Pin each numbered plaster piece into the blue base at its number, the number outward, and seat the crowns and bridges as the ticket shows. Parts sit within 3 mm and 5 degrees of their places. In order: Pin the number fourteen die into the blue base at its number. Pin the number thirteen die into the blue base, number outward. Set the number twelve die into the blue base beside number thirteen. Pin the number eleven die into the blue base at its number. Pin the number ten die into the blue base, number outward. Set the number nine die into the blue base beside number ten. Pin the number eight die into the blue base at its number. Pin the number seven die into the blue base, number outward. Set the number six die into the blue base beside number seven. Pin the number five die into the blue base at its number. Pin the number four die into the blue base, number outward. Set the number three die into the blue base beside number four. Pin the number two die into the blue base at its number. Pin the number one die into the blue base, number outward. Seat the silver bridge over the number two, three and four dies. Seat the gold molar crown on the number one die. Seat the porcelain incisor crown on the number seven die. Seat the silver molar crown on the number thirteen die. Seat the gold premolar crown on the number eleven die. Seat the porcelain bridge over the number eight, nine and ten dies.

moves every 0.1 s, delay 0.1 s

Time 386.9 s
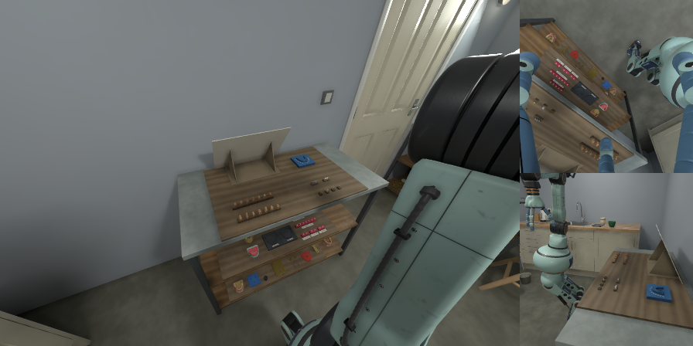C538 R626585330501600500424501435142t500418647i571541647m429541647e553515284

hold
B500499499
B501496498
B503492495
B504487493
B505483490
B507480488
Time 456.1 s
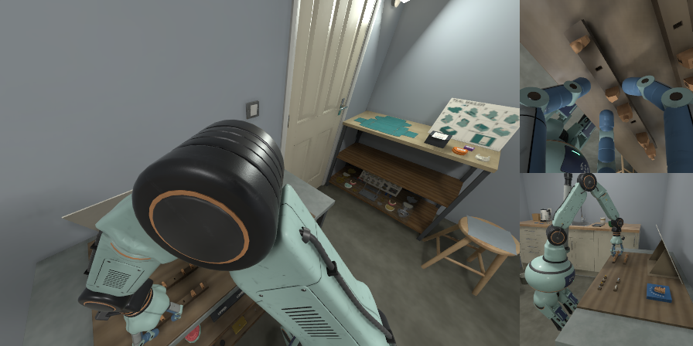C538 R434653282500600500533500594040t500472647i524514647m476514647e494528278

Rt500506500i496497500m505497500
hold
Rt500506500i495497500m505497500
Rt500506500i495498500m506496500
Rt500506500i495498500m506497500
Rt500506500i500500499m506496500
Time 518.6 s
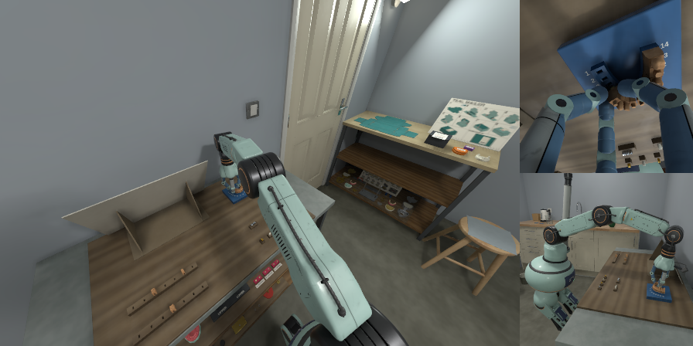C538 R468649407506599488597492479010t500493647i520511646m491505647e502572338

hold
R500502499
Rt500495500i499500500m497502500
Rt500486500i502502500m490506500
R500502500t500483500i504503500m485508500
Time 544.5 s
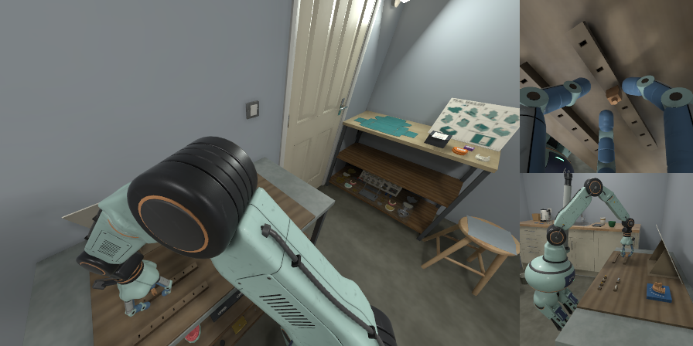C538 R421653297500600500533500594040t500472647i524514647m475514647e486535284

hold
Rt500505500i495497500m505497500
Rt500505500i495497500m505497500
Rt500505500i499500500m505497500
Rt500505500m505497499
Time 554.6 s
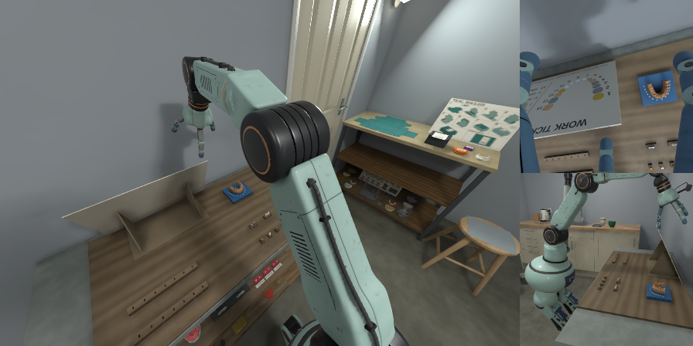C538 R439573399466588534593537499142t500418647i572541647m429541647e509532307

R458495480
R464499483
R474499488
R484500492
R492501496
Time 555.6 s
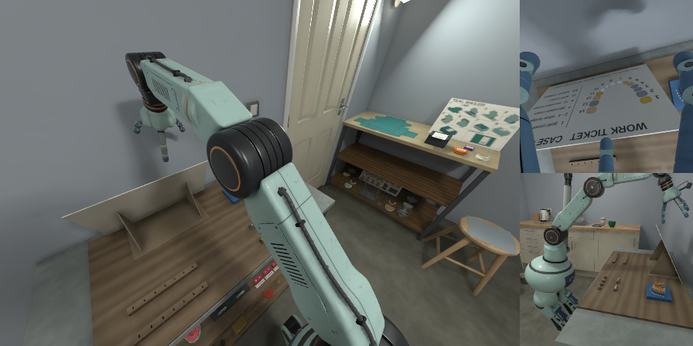C538 R416570388465587536593538500142t500418647i571541647m429541647e498538306

hold
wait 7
R500500500500499500500t500504500i495498500m504498500
R501500500500498499500t500512500i489494500m510494500
R504500499502494498500t500512500m510495500
R506500498504490496500t500509499i492495499m509495499
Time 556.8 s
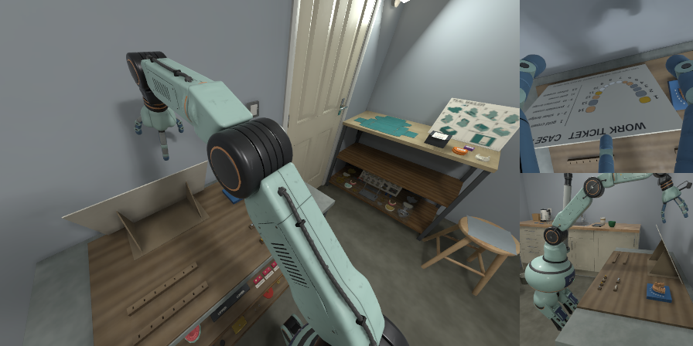C538 R417570388465587535593537502130t500427647i563536648m437536647e498538307

R511499496506483493500t500506499i492495499m509495499
R515499495509476490500t500505500i491495500m509494500
R519500493511468486500t500506500i490495500m510494500
R523500491512462483500t500507500i490494500m511494500
R526499491512457481500t500508500i490494500m510494500
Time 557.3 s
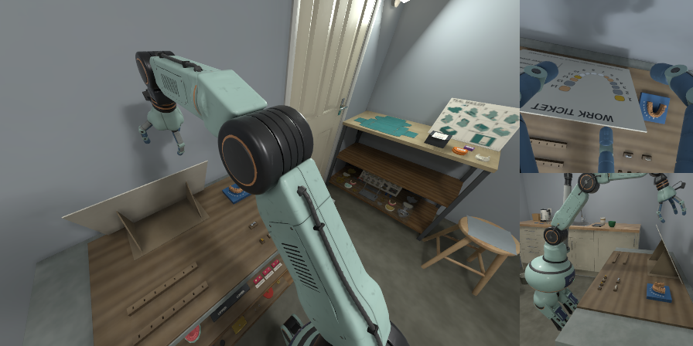C538 R424570385466588534587515548101t500438646i550529647m451528647e504532303

R527499490512454480500t500508500i490494499m510494498
R528500490511452480500t500508500i490494495m510494494
R528500491510451480500t500508500i489494491m510494490
R528499491509451480500t500508500i488493487m511494488
R527500491508451481500t500512495i490494491m510494492
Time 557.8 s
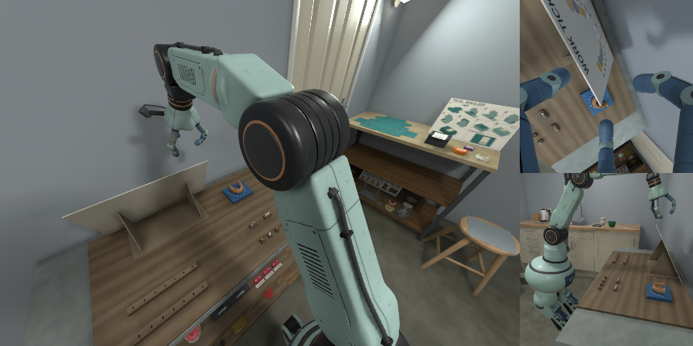C538 R440570380473593526515477596066t500450646i533519640m468518639e511526298

R527502490507449482500t500512491i491495495m510495496
R528505490505449483500t500512489i491495499m509495499
R529510490504447483500t500512491i495497499m505497499
R527516491503448485500t500509495i496498500m503498500
R527523491502448486500t500507498
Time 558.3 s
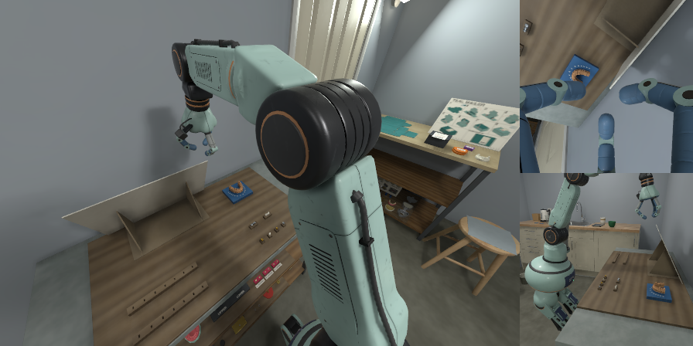C538 R455573374483597517423477560034t500470634i520511633m480511633e517522295

R528529490501447487500t500505499
R528533490500446489500t500505500
R528537490499446490500i499499499m501500499
R529541490499446491500t500504499i496498498m504498498
R528544490499446493500t500500499i499500500m501500500
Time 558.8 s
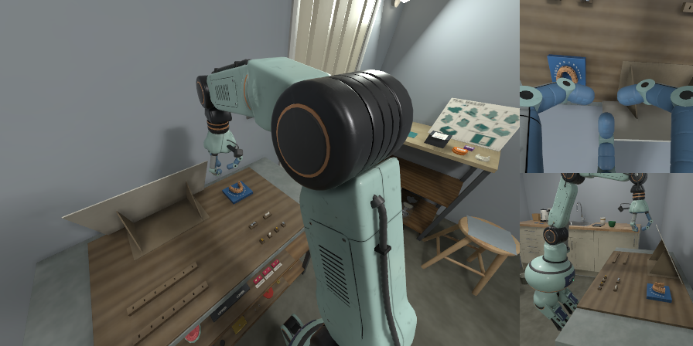C538 R471591368493600506406496465026t500478633i518510632m482511632e521520292

R528546489498446495500t500501500i501500501m499500501
R526546490498449496500t500500501i502501501
R525547491499453497500
R522546492499458498500
R518545493500466499500
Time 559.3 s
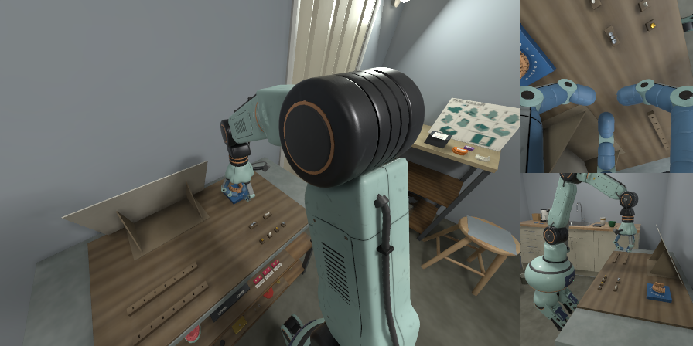C538 R486617363499600500476500403026t500479633i518511633m482510633e523520292

R514544494500474500500
R510544496500481500500
R506540498501489500500
R503537499501495500500
R501532499500498500500
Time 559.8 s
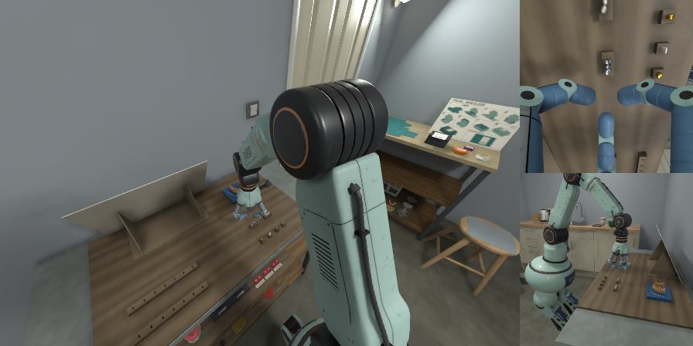C538 R492641361500600500514500401026t500479633i518511633m482510633e520523299

R500527499
R500522500
R500515500
R500509500
R500504500
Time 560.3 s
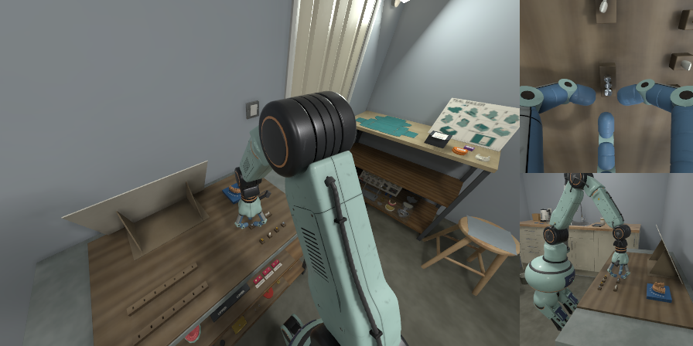C538 R492653361500600499515499401026t500479633i518511633m482510633e517528306

hold
hold
R501500500
R502500500
R502502500
R501504500
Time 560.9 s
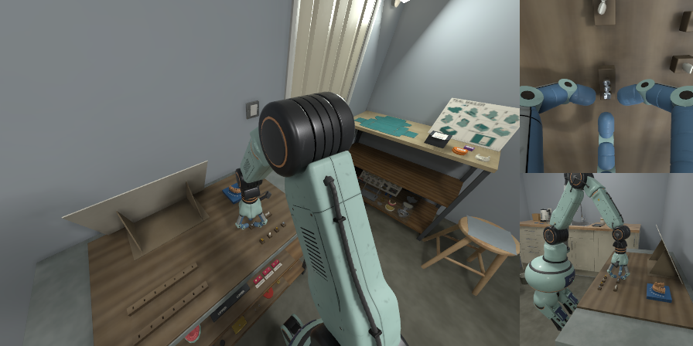C538 R492654361500600500515500401026t500479633i518511633m482510633e517528307

R500505500
R500504500
R500503500
hold
R500500500
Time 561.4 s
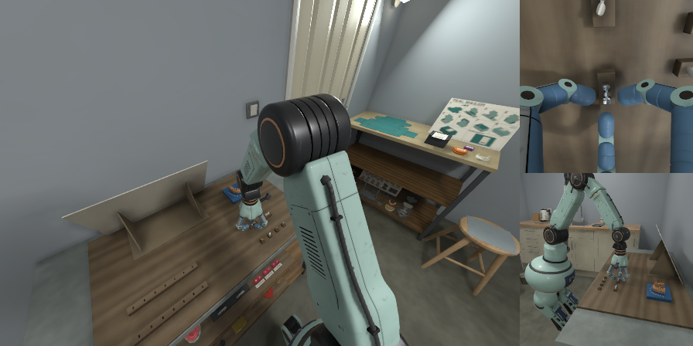C538 R493656361500600500515500401026t500479633i518511633m482510633e516529308

hold
Rt500506500i495497500m505498500
hold
Ri495497500m505497500
Rt500504500i495497500m505497500
Rt500504500i495497500m505497500
Rt500504500i495497500m505497500
